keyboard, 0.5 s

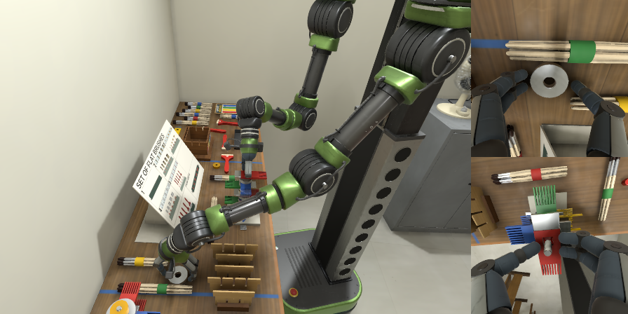R 65 608 740, 0 100 0, 1 0 100, 25, tips 0 -21 128, 12 21 130, -12 21 130. L -149 790 465, 0 100 0, -100 0 8, 68, tips 0 43 145, 12 -42 147, -12 -42 146. Base. Camera 808, 2 59 81, 100 -4 0

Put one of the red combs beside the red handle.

R> d1 r56 w5 q2 x15 thumb 0 -1 0 index 0 1 0
